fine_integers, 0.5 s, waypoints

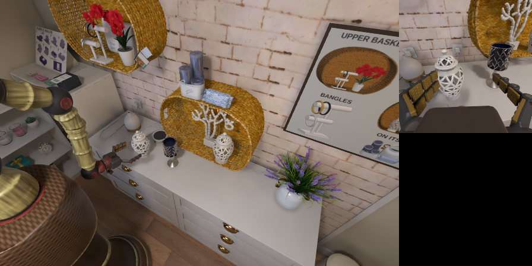R 556 7 196, 95 -14 -27, -14 -99 0, 132. Base. Camera 65 -723 1113, 63 33 -70, 47 -88 0
55631,741,19612,24340,-1665,18366,13168,0,0,0

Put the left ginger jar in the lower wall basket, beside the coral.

59851,7115,14397,24587,-1271,18516,13167,0,6,0
